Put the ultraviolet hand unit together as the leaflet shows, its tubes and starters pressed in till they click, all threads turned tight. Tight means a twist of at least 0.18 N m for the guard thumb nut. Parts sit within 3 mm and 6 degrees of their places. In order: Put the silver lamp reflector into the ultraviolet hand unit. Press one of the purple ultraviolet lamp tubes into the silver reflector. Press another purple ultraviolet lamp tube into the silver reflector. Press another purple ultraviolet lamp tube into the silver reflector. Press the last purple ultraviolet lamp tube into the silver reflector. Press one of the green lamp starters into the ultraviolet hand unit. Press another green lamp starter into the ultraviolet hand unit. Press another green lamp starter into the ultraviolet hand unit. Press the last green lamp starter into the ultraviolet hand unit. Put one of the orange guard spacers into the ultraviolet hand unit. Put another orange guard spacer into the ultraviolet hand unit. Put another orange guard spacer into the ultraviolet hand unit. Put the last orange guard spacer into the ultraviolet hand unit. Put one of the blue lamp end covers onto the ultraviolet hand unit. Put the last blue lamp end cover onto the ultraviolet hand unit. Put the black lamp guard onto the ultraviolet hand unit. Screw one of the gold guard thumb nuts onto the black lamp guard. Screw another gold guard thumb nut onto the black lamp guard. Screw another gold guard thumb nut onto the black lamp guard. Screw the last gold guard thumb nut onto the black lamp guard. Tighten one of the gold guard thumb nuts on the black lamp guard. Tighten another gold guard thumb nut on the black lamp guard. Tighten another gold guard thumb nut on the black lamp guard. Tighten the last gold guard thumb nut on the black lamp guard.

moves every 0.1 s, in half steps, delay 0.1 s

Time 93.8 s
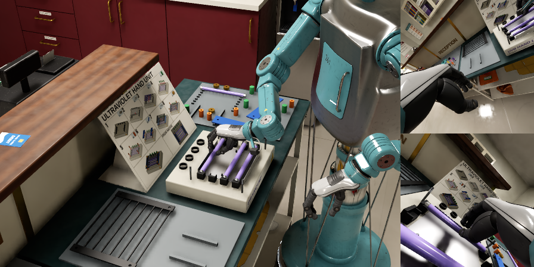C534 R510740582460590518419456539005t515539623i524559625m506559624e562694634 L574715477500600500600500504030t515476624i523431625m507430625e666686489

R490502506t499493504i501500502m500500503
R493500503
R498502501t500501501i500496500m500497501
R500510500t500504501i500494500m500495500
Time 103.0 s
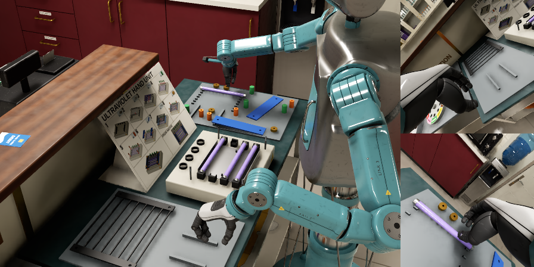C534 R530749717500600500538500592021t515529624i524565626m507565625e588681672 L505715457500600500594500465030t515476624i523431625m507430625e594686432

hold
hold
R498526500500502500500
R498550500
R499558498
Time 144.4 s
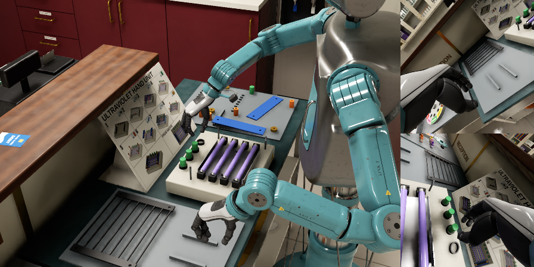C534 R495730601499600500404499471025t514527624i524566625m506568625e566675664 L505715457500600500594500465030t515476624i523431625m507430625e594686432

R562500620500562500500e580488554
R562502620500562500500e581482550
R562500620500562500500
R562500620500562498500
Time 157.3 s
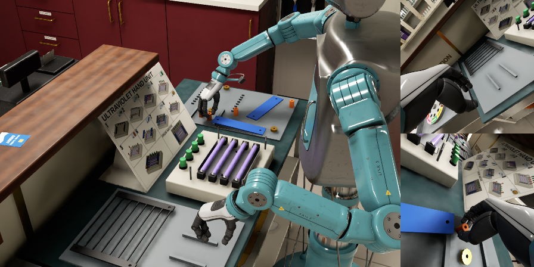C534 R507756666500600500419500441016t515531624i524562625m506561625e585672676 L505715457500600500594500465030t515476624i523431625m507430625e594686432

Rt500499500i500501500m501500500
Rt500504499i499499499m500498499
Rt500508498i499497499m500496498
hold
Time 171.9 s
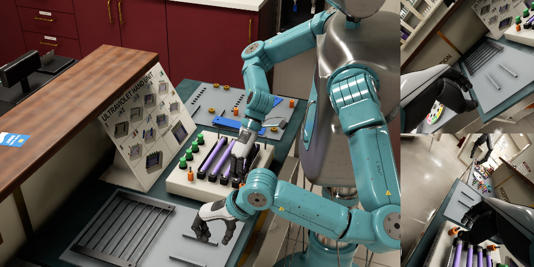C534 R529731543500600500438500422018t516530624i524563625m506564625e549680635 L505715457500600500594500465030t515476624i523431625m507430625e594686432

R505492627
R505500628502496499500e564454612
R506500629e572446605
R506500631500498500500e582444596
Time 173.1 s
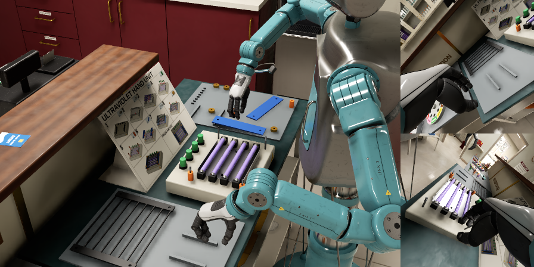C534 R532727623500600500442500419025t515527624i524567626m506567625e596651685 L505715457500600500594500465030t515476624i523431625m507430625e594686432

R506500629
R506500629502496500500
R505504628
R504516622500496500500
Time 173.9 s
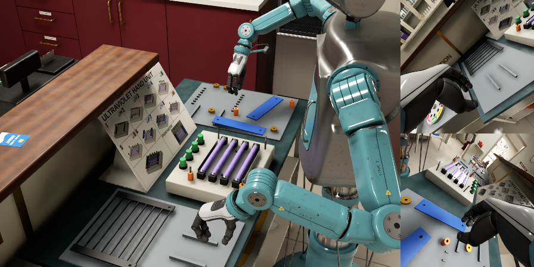C534 R534734672500600499444499417025t515527624i524567626m506567625e605650686 L505715457500600500594500465030t515476624i523431625m507430625e594686432

R501576504
R500546500
hold
R500500500502500500500
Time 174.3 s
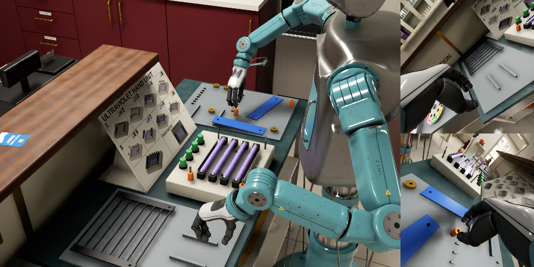C534 R534749674500600499445499417025t515527624i524567626m506567625e598657685 L505715457500600500594500465030t515476624i523431625m507430625e594686432

hold
hold
hold
R498516500
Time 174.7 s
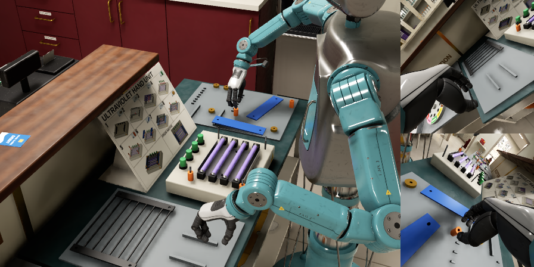C534 R534749674500600500445500417025t515527624i524567626m506567625e598656685 L505715457500600500594500465030t515476624i523431625m507430625e594686432

R500532498
R500538498500498500500
R500532500t500501501i500496500m500497500
R500520500t500504501i500494500m500495500
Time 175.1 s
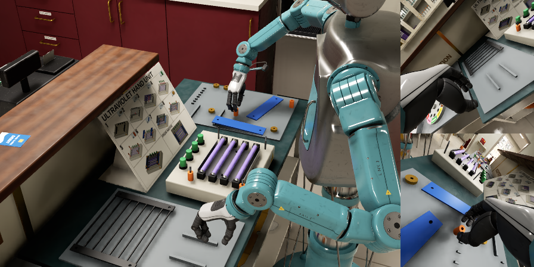C534 R534754674500600500445500416025t515527624i524567626m506567625e596659684 L505715457500600500594500465030t515476624i523431625m507430625e594686432

Ri500494500m500495500
Rt500505500i500495500m500495500
Rt500502499i499498499m500499499
Rt500507498i499496499m500497499
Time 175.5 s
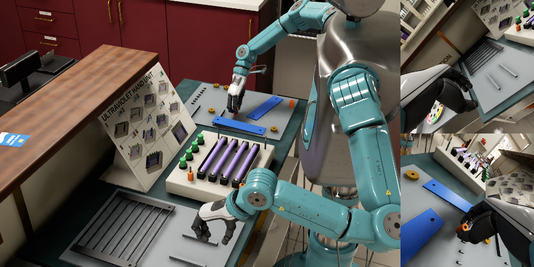C534 R534756674500600500445500416015t516531625i524561626m506562625e595661683 L505715457500600500594500465030t515476624i523431625m507430625e594686432

Rt501513496i499494498m500494498
Rt501516495i499492497m499492497
R500498500
R500482500
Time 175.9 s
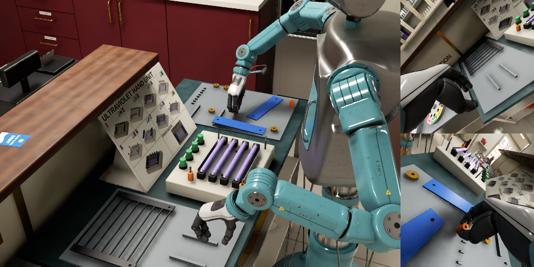C534 R534756674500600500445500416010t516534624i524559625m506560625e595661683 L505715457500600500594500465030t515476624i523431625m507430625e594686432

R500460500
R500428500
R499402498500502500500t502513496
R495386485500508500500
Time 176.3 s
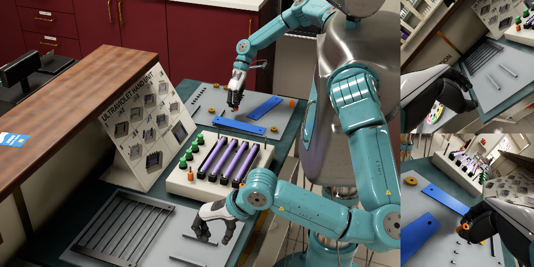C534 R534748674500600500445500416009t515534624i524558625m506560625e599656685 L505715457500600500594500465030t515476624i523431625m507430625e594686432

R490386465500514500500
R477416433500528498500
R467452406499540498500
R465480397498542500500
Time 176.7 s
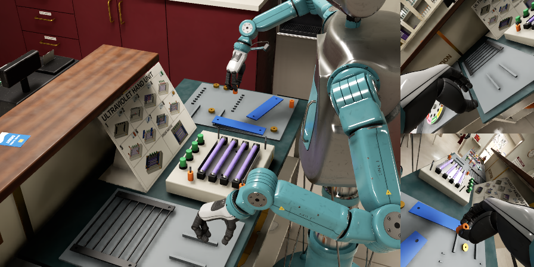C534 R532726667500600502436501423009t515534624i524558625m505559625e608647687 L505715457500600500594500465030t515476624i523431625m507430625e594686432

R467494406498540501500e477498501
R470500411498538501500
R469498413498536500500
R472500411498536500500e452526493
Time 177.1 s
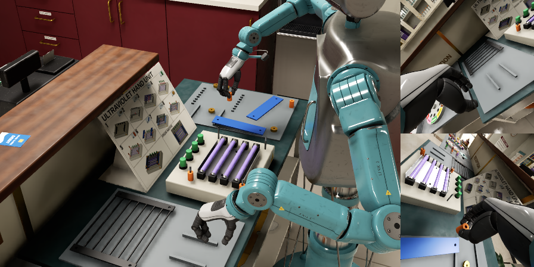C534 R525724647500600501417501444009t515534624i524558625m505559625e604647687 L505715457500600500594500465030t515476624i523431625m507430625e594686432

R470500411500540500500e446544487
R464502399500546500500
R459502394500548502500
R467514412499538504500
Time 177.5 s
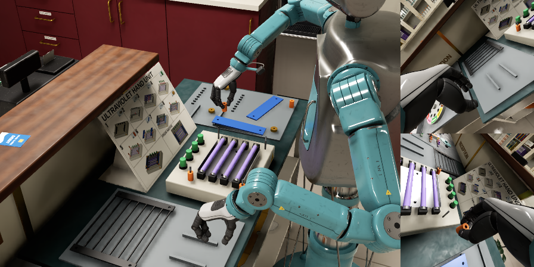C534 R519724627502600501405502469009t515534624i524558625m505559625e591655684 L505715457500600500594500465030t515476624i523431625m507430625e594686432

R480524444499526504500
R491518475
R497506493500504500500
hold
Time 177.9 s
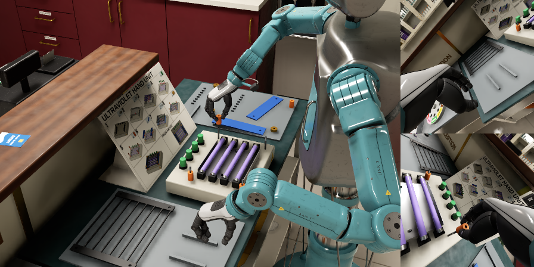C534 R514727614500600500401500489009t515534624i524558625m505559625e579665677 L505715457500600500594500465030t515476624i523431625m507430625e594686432

hold
hold
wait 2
R500502502
hold
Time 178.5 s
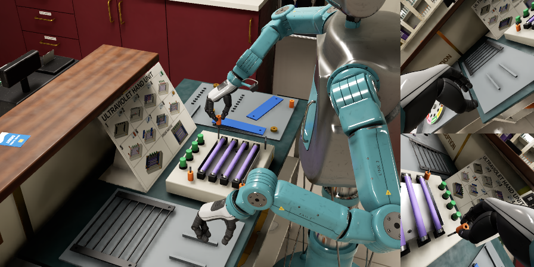C534 R514727614500600500401500489009t515534624i524558625m505559625e579665677 L505715457500600500594500465030t515476624i523431625m507430625e594686432

hold
hold
R501512502
R501522502
R500524502
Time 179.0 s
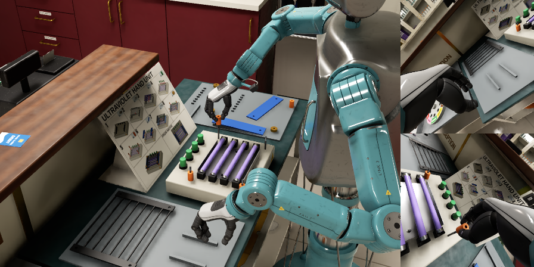C534 R514728614500600500401500489009t515534624i524558625m505559625e579665677 L505715457500600500594500465030t515476624i523431625m507430625e594686432

R498518500
R500512500i498492498
hold
hold
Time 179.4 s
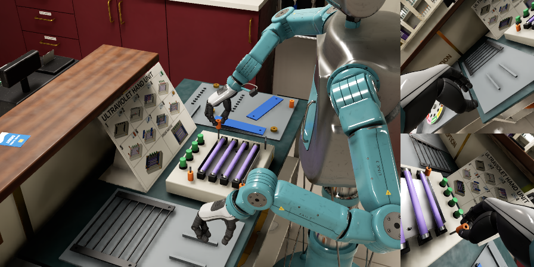C534 R514732614500600500401500489009t515534624i524558625m505559625e579667676 L505715457500600500594500465030t515476624i523431625m507430625e594686432

hold
hold
R500530500t502512497m501495498
R500558500t502511497i498493497
R500562500
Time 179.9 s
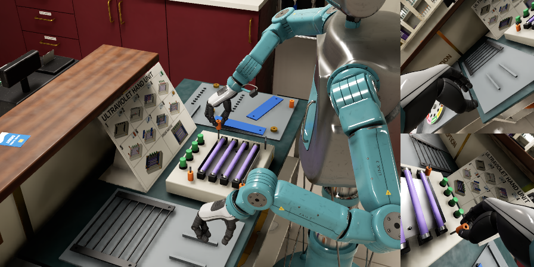C534 R514735614500600500401500489009t515534624i524558625m506559625e579668676 L505715457500600500594500465030t515476624i523431625m507430625e594686432

R500544500t501508497i499495498m500496498
R500522500t500503499i500498499m500499499
R500504500t499500500i501500500m500501500
R500488502t500499500i500502500e497488505
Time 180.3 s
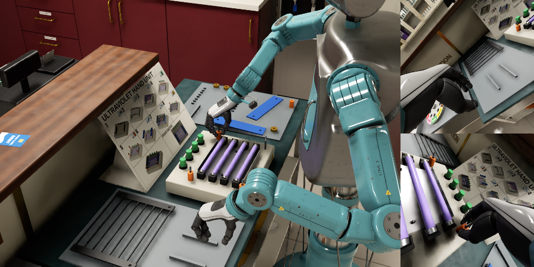C534 R514744614500600500401500489011t515533624i524558625m507560624e579673673 L505715457500600500594500465030t515476624i523431625m507430625e594686432

R500472502t500499500i500502500m500502500
R502448500t500498500i499503500m500502500
R507430506500496500500t500498500m499503500
R532434530500476500500t500495500i500507500m500505500
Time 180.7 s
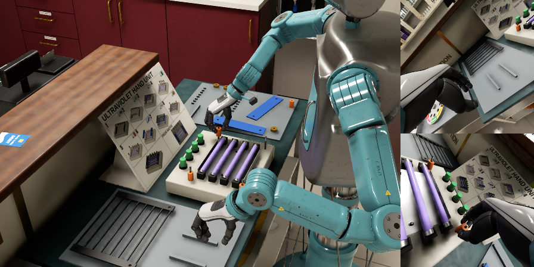C534 R514738614500600500401500489015t515531624i524561625m507562625e579669675 L505715457500600500594500465030t515476624i523431625m507430625e594686432

R560450557500456498500i500505500
R578472572500446498500
R581490573498446500500
R575498567498448500500
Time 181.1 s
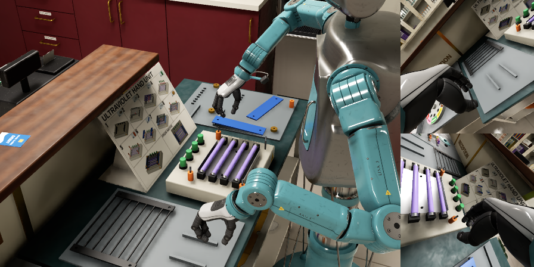C534 R524728624500600501407501464025t515527624i523567625m507567625e594657684 L505715457500600500594500465030t515476624i523431625m507430625e594686432

R566500561498454500500
R560502557500458500500
R562502560500458500500
R564500560500454500500
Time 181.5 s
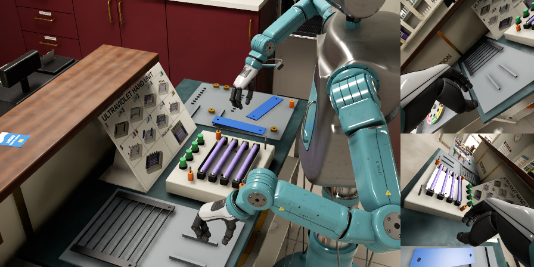C534 R539728637500600500424500435025t515526624i523567625m507567625e611648687 L505715457500600500594500465030t515476624i523431625m507430625e594686432

R568500561500450498500
R575500567500446498500
R584500578500440500500
R593500586498434500500e537492492 Le502500500
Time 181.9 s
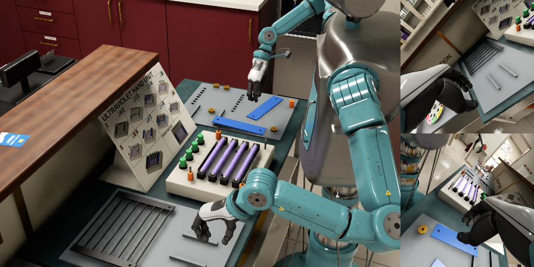C534 R553728651500600501451501413025t515526624i523567625m507567625e622643686 L505715457500600500594500465030t515476624i523431625m507430625e594686432

R597500587498430500500
R596500589500430500500
R598502589502432499500
R595510586502434499500
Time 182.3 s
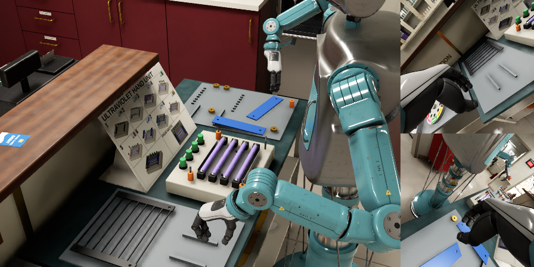C534 R572727669499600499496499400025t515526624i523567625m507567625e628641685 L505715457500600500594500465030t515476624i523431625m507430625e594686432

R589524583501436496500
R573546567501448496500
R546572542502466499500
R524584522502482499500
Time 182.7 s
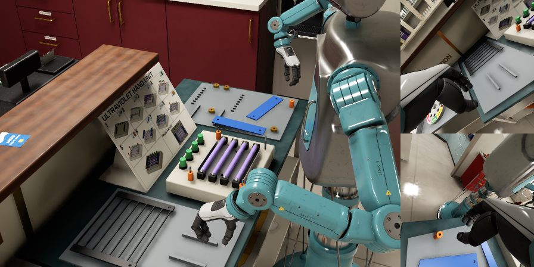C534 R590732685499600499538499407025t515526624i523567625m507567625e628641685 L505715457500600500594500465030t515476624i523431625m507430625e594686432

R508582508
R501560502
R500530500
hold
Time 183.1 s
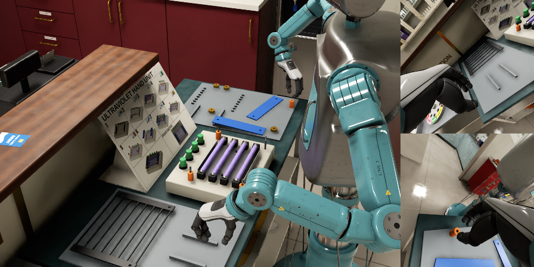C534 R593748688500600499545499411025t515526624i523567625m507567625e618647686 L505715457500600500594500465030t515476624i523431625m507430625e594686432

hold
hold
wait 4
R499498498
hold
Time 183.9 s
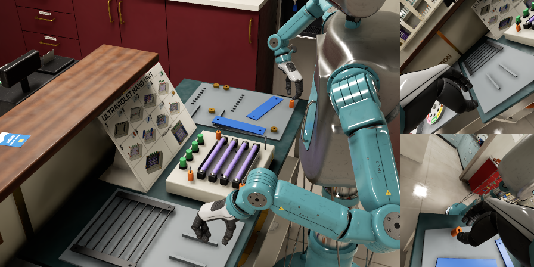C534 R593749688500600500545500411025t515526624i523567625m507567625e617647686 L505715457500600500594500465030t515476624i523431625m507430625e594686432

R500500500
hold
hold
R500516500
R500532500
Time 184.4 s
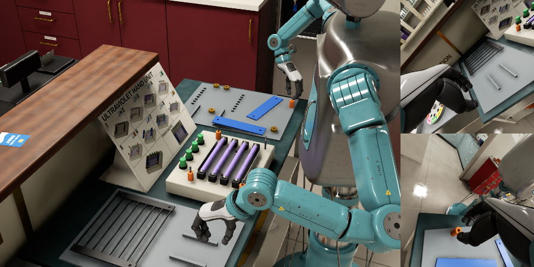C534 R593749688500600500545500411025t515526624i523567625m507567625e617647686 L505715457500600500594500465030t515476624i523431625m507430625e594686432

R500540500
R500534500t500503500i500498500m500498500
R500520500t500505500i500496500m500496500
R500506500
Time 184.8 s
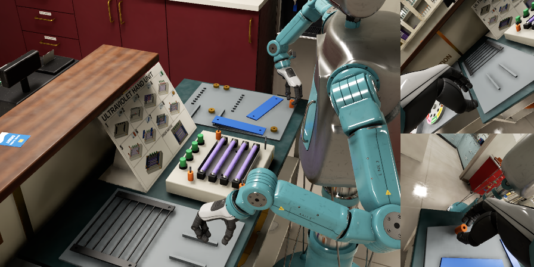C534 R593756688500600500545500411025t515527624i523566625m507567625e612651686 L505715457500600500594500465030t515476624i523431625m507430625e594686432

Rt500504500i500496500m500496500
Rt500504500i500496500m500496500
Ri500496500m500496500
Rt500505499i500499500m500499500
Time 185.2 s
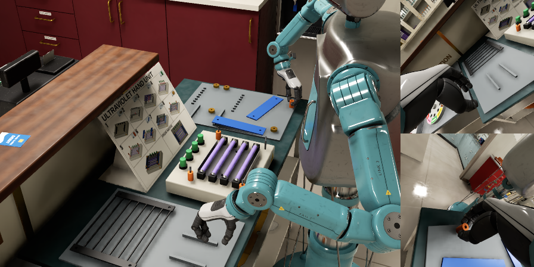C534 R593756688500600500545500411015t515532624i523562625m507562625e612651686 L505715457500600500594500465030t515476624i523431625m507430625e594686432

Rt501510496i499497498m499497498
R500498500t501515494i499495497m499495497
R500482500t501513495i499494497
R500462500t501512497i499493498m500494498
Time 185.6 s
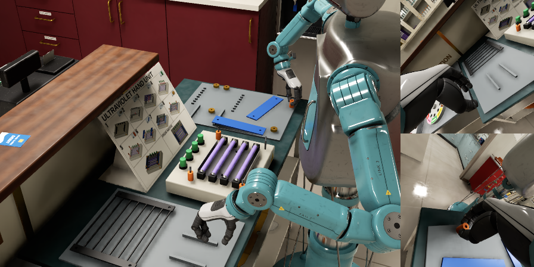C534 R593756688500600500545500411010t516535623i523561625m506561624e612651686 L505715457500600500594500465030t515476624i523431625m507430625e594686432

R500432500t500511497
R500408498
R495392488i499493498
R488388472500496500500e567470487
